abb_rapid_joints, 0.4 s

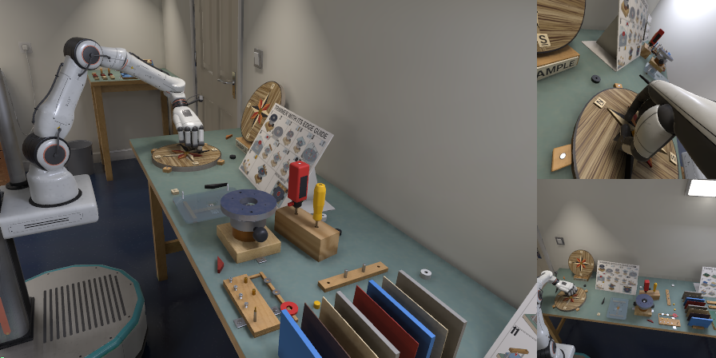R joints -24 24 95 -69 96 94, 607 72 844, 1 -9 -100, 8 -99 9, 0, tips 24 50 155, 26 81 157, 9 62 97, -14 59 86, -31 57 78. Torso joints 360. Base. Camera 141 -1448 1434, 44 80 -41, 89 -46 4
MoveAbsJ [-23.7,23.9,95.1,-69.1,95.7,94.3], vmax, fine, tool0;
g_MoveTo 0.4;
Set_thumb [24.1,49.7,154.6];
Set_index [25.7,80.8,157.0];
Set_middle [9.1,62.1,97.0];
Set_ring [-13.8,58.8,86.0];
Set_little [-30.6,56.6,78.3];
Set_torso [359.7];
Set_base [0.0,0.0,0.0];

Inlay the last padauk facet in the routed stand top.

MoveAbsJ [-23.7,23.6,95.2,-69.1,95.5,93.7], vmax, fine, tool0;
g_MoveTo 11.6;
Set_thumb [24.0,41.8,154.6];
Set_index [24.7,90.7,156.5];
Set_middle [9.1,61.1,101.0];
Set_ring [-13.8,58.7,89.0];
Set_little [-30.6,56.6,80.3];
Set_base [0.1,-0.1,0.0];
